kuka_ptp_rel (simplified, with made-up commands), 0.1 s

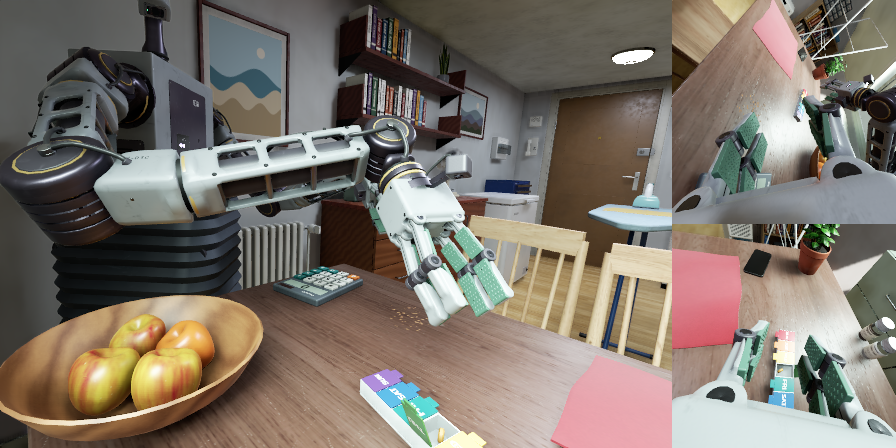R joints 35 51 -28 89 11 -92 77, 661 -589 163, 31 -67 -67, -91 -41 -1, 50. L joints 39 4 -38 84 -118 59 45, 644 -172 186, 25 -85 -46, -3 -48 88, 60. Torso joints 304. Camera 524 -910 291, 0 99 -17, 100 1 4

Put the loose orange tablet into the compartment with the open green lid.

END
